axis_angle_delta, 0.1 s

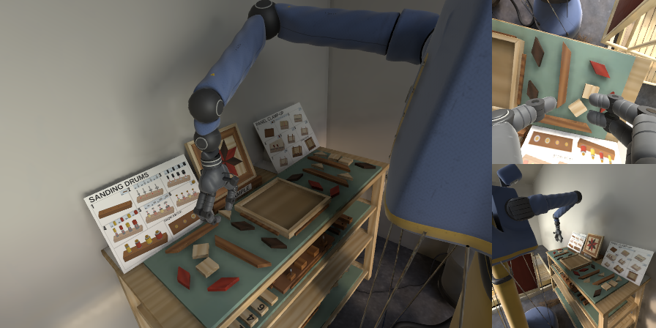R 632 177 215, 0 0 -100, 7 100 0, 51, tips 0 -41 168, 15 32 160, -15 32 160. Camera 132 752 773, 49 -74 -46, -86 -51 -10

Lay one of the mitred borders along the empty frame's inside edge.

position: -0.5 -1.1 -2.8; rotation: 0.06 0.06 -1.00 1.0; gripper: 4.0; thumb: 0.0 1.0 -0.6; index: 0.0 -0.2 0.0; middle: 0.0 -0.2 0.0
